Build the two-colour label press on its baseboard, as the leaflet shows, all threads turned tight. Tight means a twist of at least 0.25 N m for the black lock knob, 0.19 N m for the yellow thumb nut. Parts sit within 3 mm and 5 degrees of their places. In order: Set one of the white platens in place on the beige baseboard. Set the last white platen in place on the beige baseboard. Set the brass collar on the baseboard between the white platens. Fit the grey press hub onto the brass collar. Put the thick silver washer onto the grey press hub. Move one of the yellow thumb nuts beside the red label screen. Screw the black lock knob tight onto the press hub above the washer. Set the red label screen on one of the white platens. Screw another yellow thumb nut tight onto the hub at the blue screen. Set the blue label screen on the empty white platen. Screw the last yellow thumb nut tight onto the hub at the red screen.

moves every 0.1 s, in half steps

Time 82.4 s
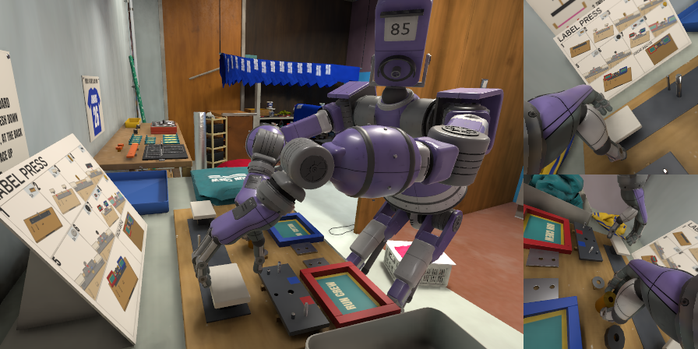C517 R499583410500600499462499407026t515525624i524566625m506566625r490540566e509546507 L490573360495600505597504525075t515499625i521409625m504409625r487409621e587526381

Rt500504499i500499499m500499499r500500499 L560492505486496513500i500498500
Rt501513497i499495499m500496498r500500497 L577506508483494518500
Rt501516496i499493498m500495497 L587508514482496520500
Rt501512497i499495499m500496498r500500497 L594510519482496522500
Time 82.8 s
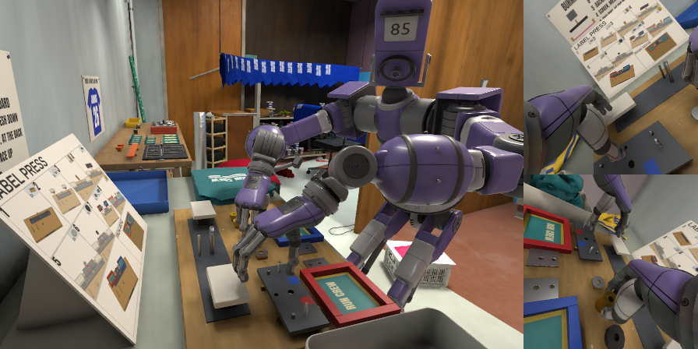C517 R499583410500600499462499407024t515527624i523566625m506565625r490540564e509546507 L507574361482598491594520527075t515498625i521408625m504409625r487408622e610527370

Rt501513497i499493498m500494498r500500497 L590508517482496520500
Rr500500497 L577506514485496517500
Rr500500497 L555504510488498513500e567506496
Rr500500497 L536502506491498508500e538498498
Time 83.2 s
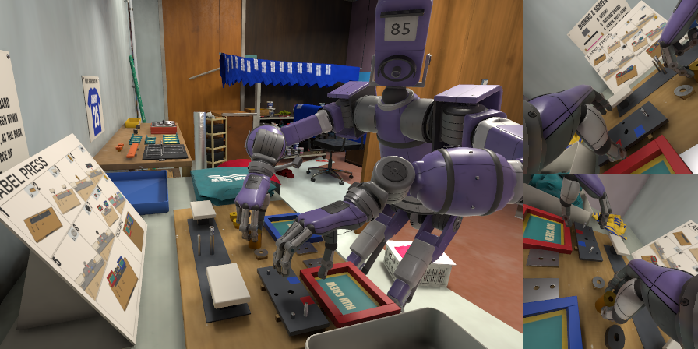C517 R499583410500600499462499407024t515527624i523566625m506565625r490540560e509546507 L521575363470593480590534527075t515498625i521408625m504409625r487408622e631531367

L515502505e520502500
Rr500501497 Le506504501
hold
hold
Rr500501499 L500500500
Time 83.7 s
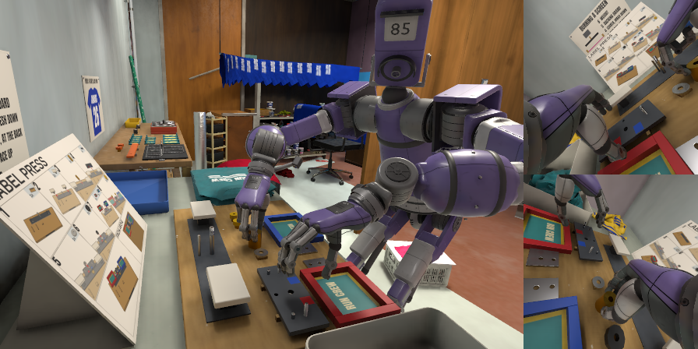C517 R499583410500600499462499407024t515527624i523566625m506565625r490541557e509546507 L522575364470593479590535527075t515498625i521408625m504409625r487408622e633531367

R500496500 L502500500t500501500m500499500r500499500
R500478500 L517504504506500499500
R498452498r499501499 L539508510509502496500
R486432493500498500500t501516496i499492498m500493498 L558512512513502495500
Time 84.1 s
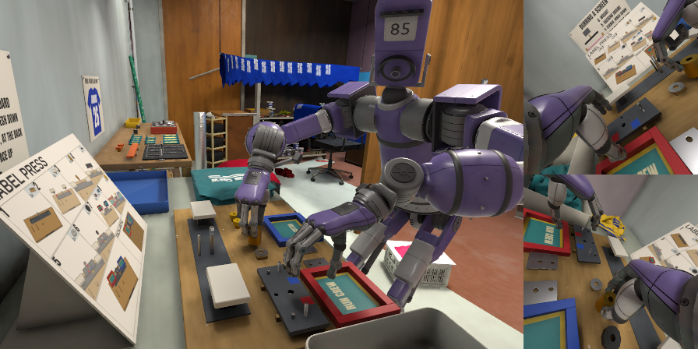C517 R499579410500600499462499407024t515527624i523566625m506565625r490542556e509544506 L526576365471594482590533528076t515499625i521408625m504408625r487407622e636530367

R468426482502496500500t501518495i499491498m500492497 L567516516517502492500
R440434470502494500500t502520494i499490497m500491497 L556522514515502493500
R422450462500492500500i499489497 L537528510511502496500
R415462459500492500500 L519530504
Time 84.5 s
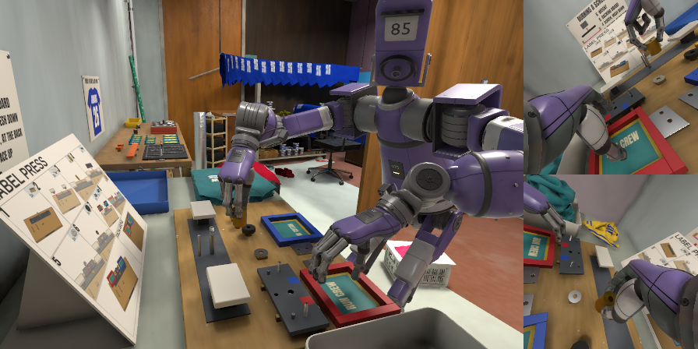C517 R488565404501600500466501406023t516527624i524566625m506565625r489543555e509535498 L537580368475596492592527529076t515499625i521408625m504408625r487407622e646529368

R420468462500492500500 L511528502
R445486473498494502500 L513520503
R472510486498496502500 L517506504
R489516494 L518500508
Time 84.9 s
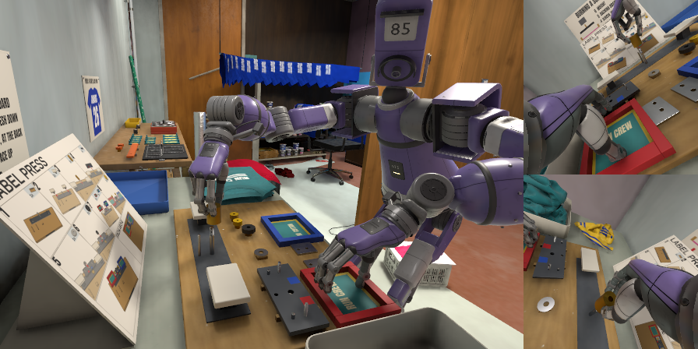C517 R476563398501600500471500404023t516527624i524566625m506565625r489543555e513528487 L540584368475596493592526529075t515498625i521408625m504408625r487407622e648530369

L518500506
L513500503
L504498501
L498482500t500503499
